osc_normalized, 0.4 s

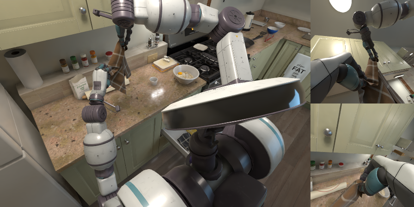R 735 -131 1431, 28 -2 -96, 67 -71 21, 0, tips 21 46 154, 28 63 154, 4 59 154. L 713 -17 1311, 74 -65 -17, -17 5 -98, 0, tips 21 -48 154, 31 -62 155, 9 -60 154. Base. Camera 6 255 1796, 54 -46 -71, -62 -78 4

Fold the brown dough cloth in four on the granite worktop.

[0.012, -0.018, -0.085, 0.031, -0.002, 0.001, 1.00, 0.000, 0.000, 0.000, 0.000, 0.000, 0.000, 0.000, 0.000, 0.000, 0.012, 0.063, 0.017, 0.140, 0.293, -0.081, 1.00, 0.000, 0.000, 0.000, 0.000, 0.000, 0.000, 0.000, 0.000, 0.000, 0.000, 0.000, 0.000]
